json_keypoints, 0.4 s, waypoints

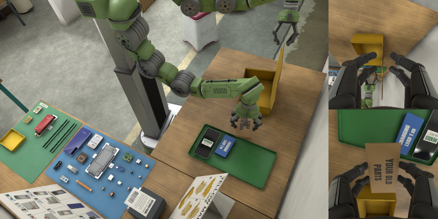R 581 -257 105, 0 -1 -100, -99 -12 0, 64, tips 18 -39 146, 18 41 146, -18 40 146, -18 -40 146. L 659 182 217, 3 -50 -86, 100 6 0, 29, tips 19 23 147, 18 -23 147, -18 -22 147, -18 23 147. Base. Camera 636 -896 1128, -35 48 -80, 91 37 -17
{"right": {"points": [580.8, -256.4, 224.6, 622.9, -252.2, 104.7, 539.7, -262.1, 104.4], "thumb": [18.3, -39.2, 146.4], "index": [18.4, 40.6, 146.3], "middle": [-18.4, 40.1, 146.3], "ring": [-18.4, -39.7, 146.3]}, "left": {"points": [655.8, 242.5, 320.9, 683.5, 183.8, 217.1, 634.5, 180.9, 217.2], "thumb": [18.9, 22.6, 147.1], "index": [18.4, -22.5, 146.7], "middle": [-18.4, -22.4, 146.8], "ring": [-18.4, 22.6, 146.7]}, "base": [0.0, 0.0, 0.000]}

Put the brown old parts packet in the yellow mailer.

{"right": {"points": [583.7, -114.3, 229.5, 617.6, -112.0, 109.4, 548.6, -116.3, 109.7], "thumb": [18.3, -28.1, 144.6], "index": [18.4, 23.3, 144.2], "middle": [-18.4, 22.9, 144.1], "ring": [-18.4, -22.5, 144.1]}, "left": {"points": [655.6, 242.5, 321.0, 683.6, 183.8, 217.1, 634.3, 180.8, 217.3], "thumb": [18.9, 23.1, 147.2], "index": [18.4, -22.8, 146.9], "middle": [-18.4, -22.6, 147.0], "ring": [-18.4, 23.0, 146.7]}, "base": [-0.1, 0.0, 0.000]}
